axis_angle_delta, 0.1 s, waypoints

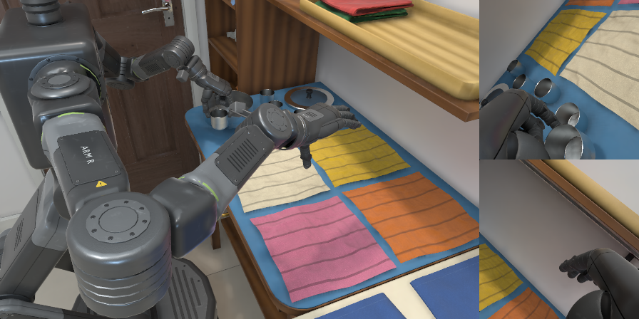R 477 -280 1022, 47 17 -86, 81 29 50, 96, tips 15 -12 123, 21 106 124, 4 106 125, -13 107 122, -28 104 102. L 382 159 871, 0 0 -100, -94 35 0, 33, tips 15 -13 124, 15 -77 125, 6 -45 62, -10 -43 56, -22 -42 51. Base. Camera 105 -822 1470, 26 75 -61, 94 -35 -3

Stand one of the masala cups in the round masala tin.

right position: 0.0 0.1 0.1
left position: 2.1 3.8 0.4; rotation: 0.65 -0.76 0.07 0.7; gripper: 1.9; thumb: 0.0 -1.6 -0.2; index: 0.2 1.6 -0.3; middle: 0.0 0.0 0.0; ring: 0.0 0.0 0.0; little: 0.1 0.2 0.1
base: 0.1 -0.1 0.0
